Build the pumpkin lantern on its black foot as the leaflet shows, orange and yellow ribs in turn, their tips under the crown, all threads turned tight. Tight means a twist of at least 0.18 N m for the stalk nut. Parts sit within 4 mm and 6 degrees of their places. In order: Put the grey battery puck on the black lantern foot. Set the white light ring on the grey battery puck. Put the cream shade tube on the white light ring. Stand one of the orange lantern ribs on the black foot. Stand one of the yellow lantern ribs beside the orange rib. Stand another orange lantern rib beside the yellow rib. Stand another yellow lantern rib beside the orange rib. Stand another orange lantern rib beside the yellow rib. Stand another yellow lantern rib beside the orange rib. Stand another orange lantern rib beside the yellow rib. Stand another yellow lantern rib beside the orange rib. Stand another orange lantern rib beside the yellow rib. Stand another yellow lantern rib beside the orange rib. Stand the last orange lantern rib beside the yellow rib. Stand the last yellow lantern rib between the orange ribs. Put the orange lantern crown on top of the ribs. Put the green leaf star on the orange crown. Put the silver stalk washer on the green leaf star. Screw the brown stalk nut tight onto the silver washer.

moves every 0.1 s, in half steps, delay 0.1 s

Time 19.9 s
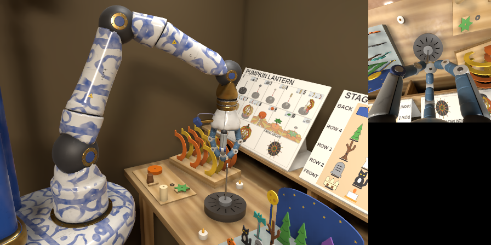C519 R530603478500600500522500598021t500483646i517510647m484510646e456507464

R507508498t500506497i489494494m509496496
Ri490494495m508496496
hold
hold
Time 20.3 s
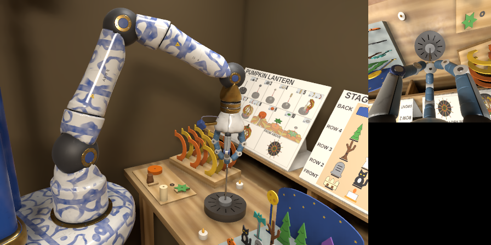C519 R532604477500600500522500598021t500483646i517510647m483510646e458509466

R500500500500498500500
hold
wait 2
R500502500
R497504500
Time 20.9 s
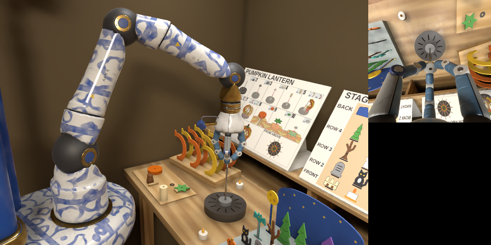C519 R532604477500600500521500598021t500483646i517510647m483510646e458508466

R497508500
R500508500
R501508498
R500508500
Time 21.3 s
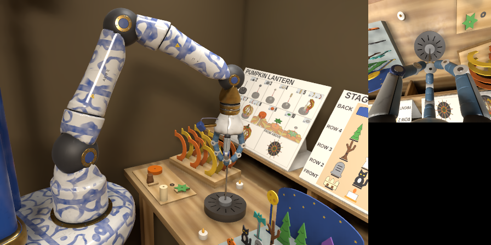C519 R532606477500600500521500598021t500483646i517510647m483510646e459509466

R498510499
R498510499
R500508500
R500508500
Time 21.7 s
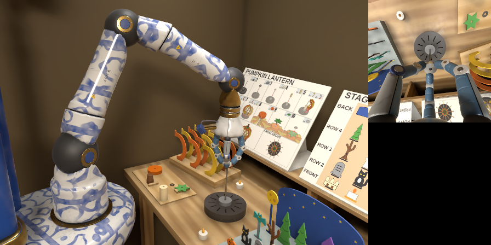C519 R532608477500600500521500598021t500483646i517510647m483510646e459509466

R499510502
R499508502
R500504500
Rt500507497i489494494m510496496
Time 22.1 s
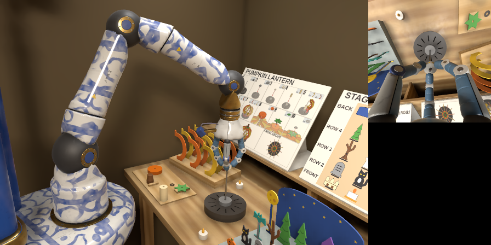C519 R532610477500600500521500598021t500483646i517510646m483510646e460510467

Rt500506498i490494495m509497497
hold
hold
R500520500t500503499i495497498m504498499
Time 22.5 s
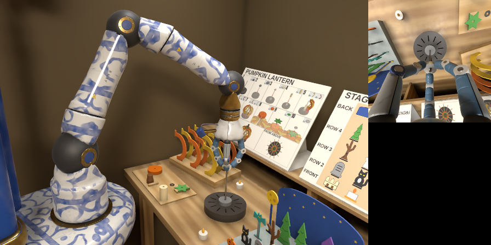C519 R532610477500600500521500598021t500483646i517510646m483510646e460510467

R500542500t500500499i499500500m500500499
R500558500t500499500i501501500m499500500
R501562498t500499500i501501500m499501500
R501550498m500501500
